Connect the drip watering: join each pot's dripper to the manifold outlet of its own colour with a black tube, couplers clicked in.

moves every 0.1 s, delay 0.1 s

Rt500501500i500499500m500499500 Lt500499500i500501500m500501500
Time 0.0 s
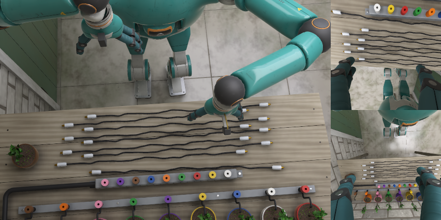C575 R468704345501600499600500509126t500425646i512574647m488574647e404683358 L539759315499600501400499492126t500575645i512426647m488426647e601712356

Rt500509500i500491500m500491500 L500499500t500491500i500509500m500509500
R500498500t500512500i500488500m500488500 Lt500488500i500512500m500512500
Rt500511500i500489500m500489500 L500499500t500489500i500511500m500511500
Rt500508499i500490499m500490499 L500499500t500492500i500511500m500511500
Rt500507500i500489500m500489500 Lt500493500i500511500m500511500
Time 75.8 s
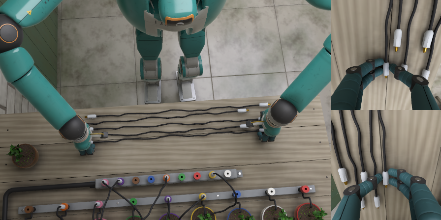C575 R438801302500600500507500400011t500485646i512512647m488513647e406692347 L586802314500600499492501600010t500515646i512488647m488487647e617693360

Rt500520490i500485493m500485493 Lt500492497i500505498m500507497
Rt500531481i500476487m500476487 Lt500478490i500514493m500516493
Rt500533478i500474485m500474485 Lt500467481i500522488m500525487
Rt500533479m500474486 Lt500466478i500525485m500527485
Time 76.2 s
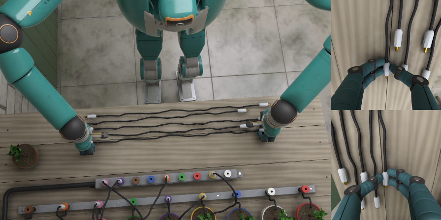C575 R438801302500600500507500400006t500488645i512510646m488511646e406693347 L586802314500600499492501600006t500513645i512490646m488489646e617693360

Lt500468479
Li500525486
Lt500469480
hold
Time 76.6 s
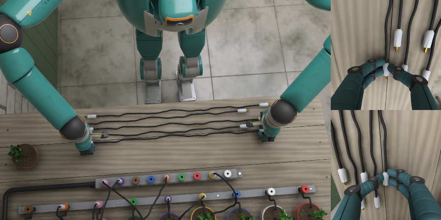C575 R438801302500600500507500400005t500488644i512510646m488511646e406693347 L586802314500600499492501600005t500512644i512490646m488489646e617693360

hold
R501488500 L500488500
R501472500500500499500 L499472500500499500500
R502454500499503498500t500527484i500478489m500478489 L498453499499497502500t500473485i500522489m500523489e507472515
R503445501499506496500t500523488i500482491m500481491 L497443501500494504500t500478488i500518491m500520491e510470520
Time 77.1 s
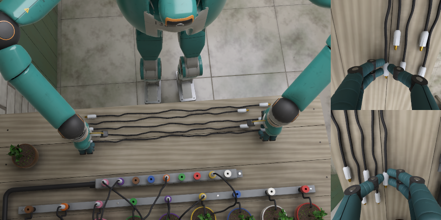C575 R438793302501600499507499400005t500488644i512510646m488511646e403686351 L585793313500600499491501600005t500512644i512490646m488489646e619686363

R503438498498510493500 L497437499500490507500e513472524
R502440496497514490500t500525486i500481490m500480490 L497440495499488510500t500476487i500520490m500521489e514479524
R502443489495517488500t500528484i500478489m500477489 L494442488498485513500t500473485i500522488m500524488e512484522
R502447482493519486500t500527484m500478489 L491446481497482516500t500474485
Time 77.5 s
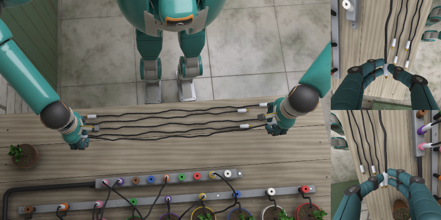C575 R440766300513599493488494401006t500488644i512510646m488511646e395676363 L584766312488599496475501597005t500512644i512490646m488489647e625676374

R502461475493519484500t500524487i500481491m500481491 L487460475497481519500t500477488i500519490m500521490
R504476471493519482500t500523487i500482491e492503508 L482476471497481520500t500476487i500520490
R511489470493517479500e494507503 L473489469496482521500
R520497472491513476500t500525486i500480490m500480490e495512499 L464497469495484521500
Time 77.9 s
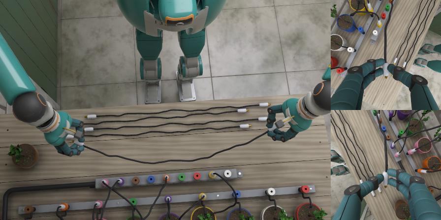C575 R442750289533591476459491409006t500488644i512511646m488511646e391677367 L576750300463591484449494586005t500511644i512490646m488489647e626677375

R529502475490509475500t500528484i500478489m500477489e495519496 L457502473494486520500t500473485i500522488m500524488
R535502478487507475500t500531481i500475487m500475487 L452501475492488519500t500471482i500525486m500526486
R537504482484505477500t500532480i500474486m500474486 L450503479490490519500t500469480i500526485m500528485
R537505485482505478500 L450504482488491518500
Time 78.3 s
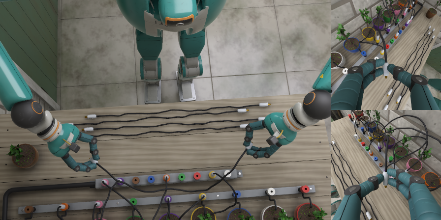C575 R456750278559568456444495417005t500488644i512510646m488511646e388687365 L556750287442575467436484575005t500511644i512490646m488489647e624684369

R537504489481507480500 L451503486485492517500
R535506493480510482500 L453505491484493515500
R531510495480514484500 L457510495484493513500
R526516495482517486500 L463516496485493511500e482516480
